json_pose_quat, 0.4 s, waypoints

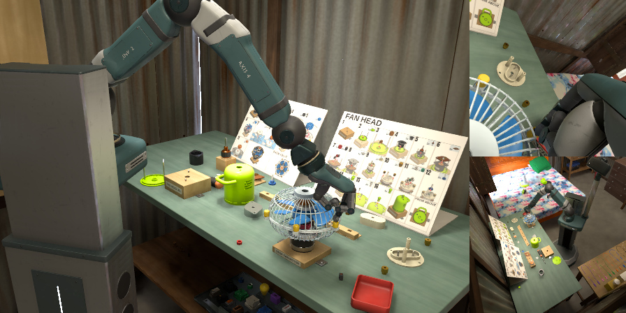R 87 -599 145, 0 -2 -100, 2 -100 2, 0, tips 21 44 80, 17 47 124, 6 44 75. Base. Camera -836 -598 615, 91 24 -33, 26 -97 0
{"arm": {"position": [0.087, -0.599, 0.145], "rotation": [0.010, 1.000, 0.010, 0.001], "gripper": 0.000, "thumb": [0.021, 0.044, 0.080], "index": [0.017, 0.047, 0.124], "middle": [0.006, 0.044, 0.075]}, "base": [0.000, 0.000, 0.000]}

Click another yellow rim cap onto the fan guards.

{"arm": {"position": [0.087, -0.598, 0.146], "rotation": [0.001, 1.000, 0.011, 0.000], "thumb": [0.022, 0.044, 0.080], "index": [0.016, 0.051, 0.126]}}
